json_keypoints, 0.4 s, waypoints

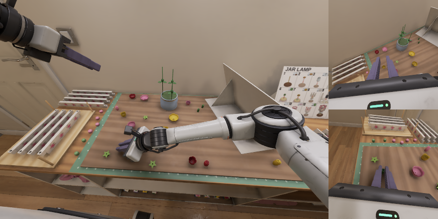R 366 252 36, 10 76 -64, 99 -12 0, 11. L 509 331 356, 68 -18 -71, -26 -97 0, 22. Base. Camera 151 12 521, 71 11 -69, 15 -99 0
{"right": {"points": [354.9, 161.3, 113.4, 350.8, 254.3, 36.1, 382.0, 250.4, 36.2]}, "left": {"points": [427.1, 352.9, 441.0, 503.6, 310.3, 356.3, 514.5, 351.2, 356.1]}, "base": [0.0, 0.0, 0.000]}

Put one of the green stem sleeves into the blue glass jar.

{"right": {"points": [367.5, 155.2, 169.4, 370.7, 248.0, 92.2, 397.7, 243.1, 92.3]}, "left": {"points": [427.7, 352.4, 441.0, 504.1, 309.9, 356.1, 514.9, 350.9, 355.9]}, "base": [-0.1, 0.0, 0.000]}
